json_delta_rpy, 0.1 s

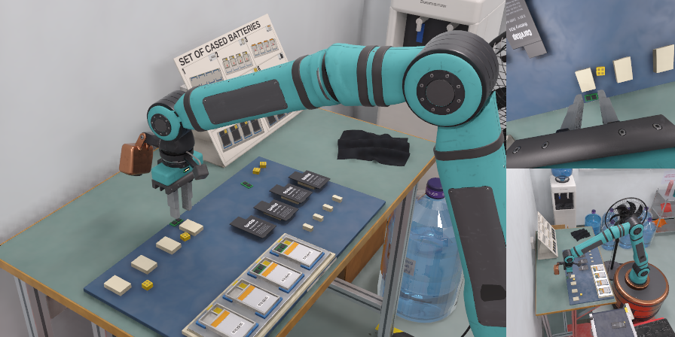R 779 51 62, -1 0 -100, 6 100 0, 27. Camera 34 904 863, 47 -71 -53, -84 -55 0

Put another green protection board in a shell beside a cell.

{"arm": {"position": {"x": 2.6, "y": -0.8, "z": -3.4}}}
